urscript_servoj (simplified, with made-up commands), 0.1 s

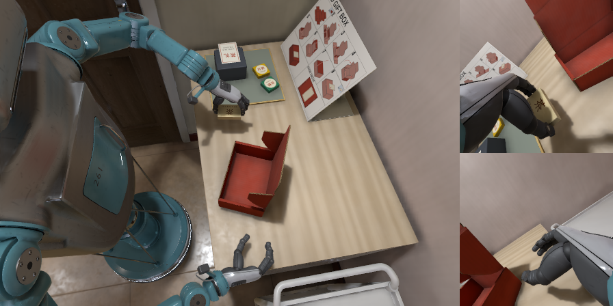R joints 5 39 -27 97 -32 -1 148, 505 -191 893, 44 87 -25, 89 -45 0, 48, tips 15 15 125, 22 78 126, 4 79 126. L joints 38 56 -45 122 35 -73 48, 464 248 934, 0 0 -100, -99 11 0, 76, tips 15 -2 125, 21 -93 126, 4 -93 125. Torso joints 347. Base. Camera 413 -300 1704, 5 45 -89, 100 -9 1
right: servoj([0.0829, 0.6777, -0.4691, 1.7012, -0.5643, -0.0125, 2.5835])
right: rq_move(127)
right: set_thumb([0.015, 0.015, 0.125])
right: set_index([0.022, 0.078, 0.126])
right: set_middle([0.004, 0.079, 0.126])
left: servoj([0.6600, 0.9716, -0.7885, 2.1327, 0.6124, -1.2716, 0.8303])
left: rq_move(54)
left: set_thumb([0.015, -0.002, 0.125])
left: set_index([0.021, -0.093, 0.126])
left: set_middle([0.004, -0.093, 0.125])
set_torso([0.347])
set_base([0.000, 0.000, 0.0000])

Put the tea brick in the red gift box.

right: servoj([0.0827, 0.6779, -0.4686, 1.7009, -0.5639, -0.0112, 2.5839])
right: set_thumb([0.015, 0.015, 0.124])
right: set_index([0.021, 0.079, 0.126])
right: set_middle([0.004, 0.078, 0.126])
left: servoj([0.7176, 0.8144, -0.8464, 2.1181, 0.5540, -1.3594, 0.8230])
left: rq_move(92)
left: set_thumb([0.015, -0.017, 0.125])
left: set_index([0.021, -0.084, 0.127])
left: set_middle([0.004, -0.086, 0.125])
